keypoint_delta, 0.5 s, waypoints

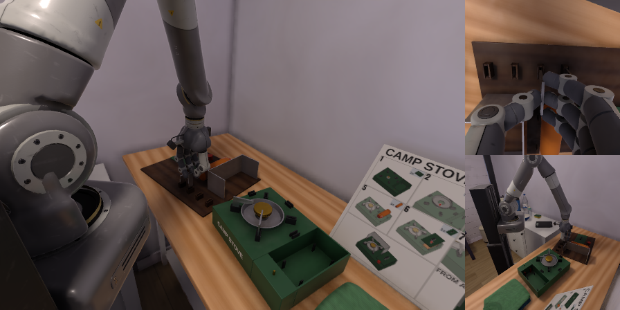R -111 419 677, -4 100 7, -74 -7 67, 0, tips 0 -12 175, 30 9 178, 0 10 177, -30 10 177. Base. Camera 508, 2 46 89, 100 -5 0

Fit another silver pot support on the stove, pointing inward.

R500487499500500500501500501t500512494i500493497m500495498r500494498 B500500500
